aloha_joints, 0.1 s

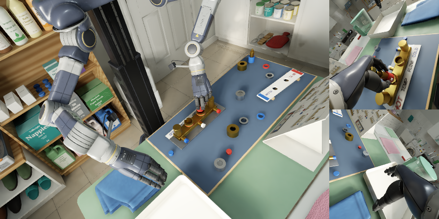R joints 65 59 -67 80 73 -72 -32, 542 -337 191, 0 0 -100, 82 57 0, 96, tips 15 -12 123, 21 106 124, 4 106 125, -13 107 122, -28 104 102. L joints 19 100 -140 110 16 -31 107, 414 40 107, 0 0 -100, -78 63 0, 24, tips 15 -26 124, 24 -65 125, 6 -65 125, -10 -43 56, -22 -42 51. Torso joints 707. Base. Camera 894 -388 780, -62 33 -71, 64 74 -22
[0.333, 1.741, -2.447, 1.915, 0.284, -0.546, 1.859, 0.25, 0.015, -0.026, 0.124, 0.024, -0.065, 0.125, 0.006, -0.065, 0.125, -0.010, -0.043, 0.056, -0.022, -0.042, 0.051, 1.143, 1.024, -1.163, 1.398, 1.280, -1.263, -0.562, 1.00, 0.015, -0.012, 0.123, 0.021, 0.106, 0.124, 0.004, 0.106, 0.125, -0.013, 0.107, 0.122, -0.028, 0.104, 0.102, 0.707, 0.000, 0.000, 0.000]

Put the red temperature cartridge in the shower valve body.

[0.357, 1.694, -2.425, 1.902, 0.290, -0.562, 1.803, 0.10, 0.016, -0.043, 0.119, 0.023, -0.056, 0.122, 0.005, -0.056, 0.122, -0.010, -0.043, 0.056, -0.021, -0.042, 0.051, 1.143, 1.027, -1.162, 1.400, 1.282, -1.266, -0.560, 1.00, 0.015, -0.012, 0.123, 0.021, 0.106, 0.124, 0.004, 0.106, 0.125, -0.013, 0.107, 0.122, -0.028, 0.104, 0.102, 0.705, 0.000, 0.000, 0.000]
